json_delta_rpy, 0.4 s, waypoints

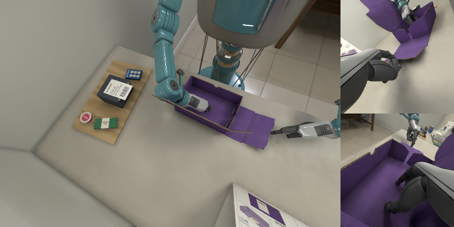R 469 7 18, -32 0 -95, 2 100 -1, 34, tips 15 13 124, 15 81 125, 6 44 74. L 429 361 14, 4 -30 -95, -66 71 -26, 0, tips 33 -78 95, 28 -104 121, 5 -40 64. Base. Camera 753 83 657, -28 -26 -93, -48 87 -10

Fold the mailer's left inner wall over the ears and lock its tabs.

{"right": {"position": {"x": -0.6, "y": -2.8, "z": -12.1}, "rotation": {"roll": -0.4, "pitch": 0.3, "yaw": -0.1}, "grip": 0.39, "thumb": {"thumb_x": -5.1, "thumb_y": -0.6, "thumb_z": -0.9}, "index": {"index_x": -1.0, "index_y": 6.0, "index_z": 0.0}, "middle": {"middle_x": 0.1, "middle_y": 0.1, "middle_z": -0.2}}, "left": {"position": {"x": -0.2, "y": -16.7, "z": 23.9}, "rotation": {"roll": -0.1, "pitch": 0.2, "yaw": -0.7}, "thumb": {"thumb_x": 0.2, "thumb_y": -0.9, "thumb_z": 0.2}, "index": {"index_x": 5.7, "index_y": -10.8, "index_z": -3.2}, "middle": {"middle_x": 0.0, "middle_y": 0.0, "middle_z": -0.1}}, "base": {"forward": 0.0, "left": -0.1, "turn_left": 0.0}}
